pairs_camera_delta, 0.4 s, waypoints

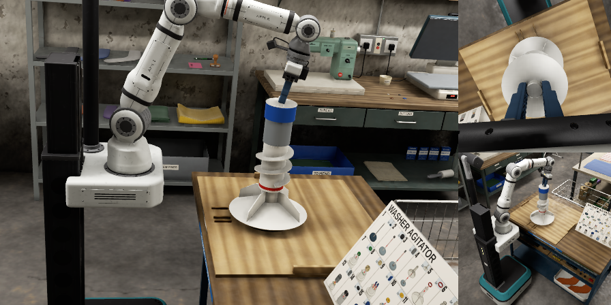R 165 -167 1757, -29 87 39, 17 -36 92, 20. Base. Camera 917, 9 -92 -37

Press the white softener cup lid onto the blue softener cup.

position x=+0 y=+8 z=+4 grip=-14 | base forward=+0 left=+0 turn_left=+0.0
